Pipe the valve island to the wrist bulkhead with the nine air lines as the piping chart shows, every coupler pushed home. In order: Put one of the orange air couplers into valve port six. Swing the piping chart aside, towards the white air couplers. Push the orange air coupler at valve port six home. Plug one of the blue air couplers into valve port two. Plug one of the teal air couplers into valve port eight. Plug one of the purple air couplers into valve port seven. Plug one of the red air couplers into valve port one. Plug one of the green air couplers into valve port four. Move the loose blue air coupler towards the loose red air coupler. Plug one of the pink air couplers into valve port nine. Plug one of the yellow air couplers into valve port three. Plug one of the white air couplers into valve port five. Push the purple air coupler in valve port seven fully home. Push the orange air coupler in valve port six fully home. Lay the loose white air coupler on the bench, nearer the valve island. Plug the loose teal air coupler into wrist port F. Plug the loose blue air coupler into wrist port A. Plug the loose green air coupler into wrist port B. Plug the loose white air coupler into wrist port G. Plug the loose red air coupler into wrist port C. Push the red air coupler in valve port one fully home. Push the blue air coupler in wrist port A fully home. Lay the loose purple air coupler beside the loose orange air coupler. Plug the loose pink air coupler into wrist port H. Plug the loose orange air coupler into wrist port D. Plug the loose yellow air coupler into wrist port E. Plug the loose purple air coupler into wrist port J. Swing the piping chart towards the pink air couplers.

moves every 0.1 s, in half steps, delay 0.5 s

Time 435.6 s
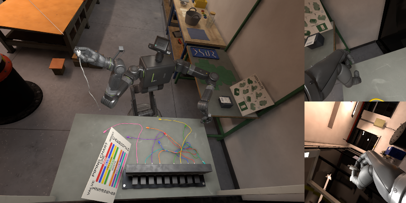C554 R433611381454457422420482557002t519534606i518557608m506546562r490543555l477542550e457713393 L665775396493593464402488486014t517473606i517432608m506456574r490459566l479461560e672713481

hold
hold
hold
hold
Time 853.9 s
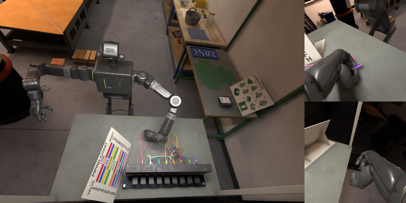C554 R367724357536593495487500401014t517526606i517568608m507543574r490540566l478539560e318711448 L539802375508593535597500477002t518467607i519445609m507455563r490458556l478458551e581722412

L503504516500496502500
hold
hold
hold
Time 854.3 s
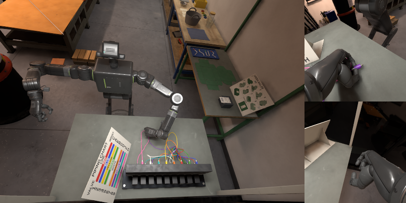C554 R367724357536593495487500401014t517526606i517568608m507543574r490540566l478539560e318711448 L540802380507593535598500481002t518467607i519445609m507455563r490458556l478458551e584720417

Lt501487493i503514491
Lt500495498i501505497
Lt500501500i500499500
Lt500502500i500499500
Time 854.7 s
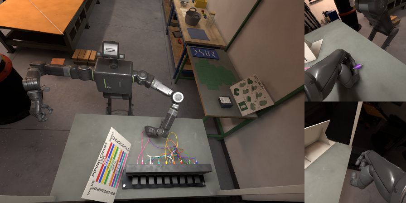C554 R367724357536593495487500401014t517526606i517568608m507543574r490540566l478539560e318711448 L540803384505593535599501484002t518467607i519445609m507455563r490458556l478458551e585720420

Lt500503500i500499499
Lt500503500i500498499
Lt500505500i499493499m500500502r500501501l500501501
Lt500505499i499491499m500501506r501503503l500500503
Lt500501499i499494499r500501506l500501503
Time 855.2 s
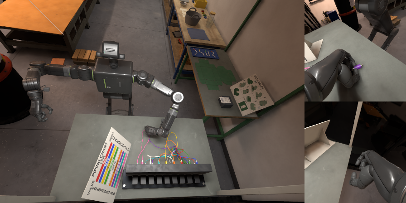C554 R367724357536593495487500401014t517526606i517568608m507543574r490540566l478539560e318711448 L540803384505593535599501484003t517467607i518444610m507455563r490458556l478458551e585720420

Lt500498500m500500506r500501505l501503504
Li500501500m500500506l501502504
L500500502i500501500r500500502l501501503
L500502502r500500502
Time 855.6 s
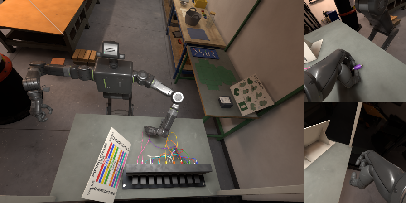C554 R367724357536593495487500401014t517526606i517568608m507543574r490540566l478539560e318711448 L540803384505593535599501484009t517472607i518440609m507455563r490458556l478459551e585720420

Lr500500502l500500502
L502502500m500500501r500500502
Lr500500502
hold
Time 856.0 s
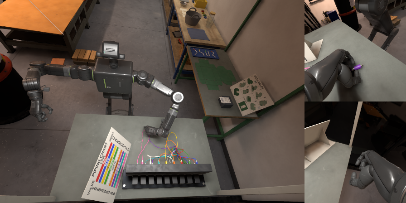C554 R367724357536593495487500401014t517526606i517568608m507543574r490540566l478539560e318711448 L540803384505593535599501484012t517472607i517434608m507456571r490460562l478461556e585720420

L500500500
hold
hold
hold
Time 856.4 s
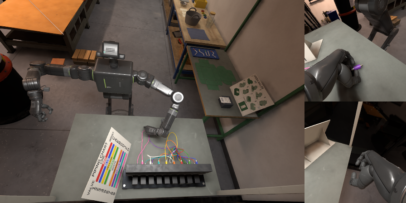C554 R367724357536593495487500401014t517526606i517568608m507543574r490540566l478539560e318711448 L540803384505593535599501484011t517471607i517435608m507457574r490460565l478461559e585720420

L500500500
L500502500
L500504500
hold
L500498500
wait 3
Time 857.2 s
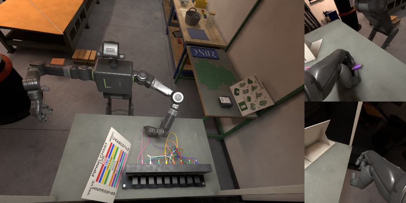C554 R367724357536593495487500401014t517526606i517568608m507543574r490540566l478539560e318711448 L540804384505593535599501484011t517471607i517435608m507457574r490460566l478461559e585721420

hold
hold
hold
hold
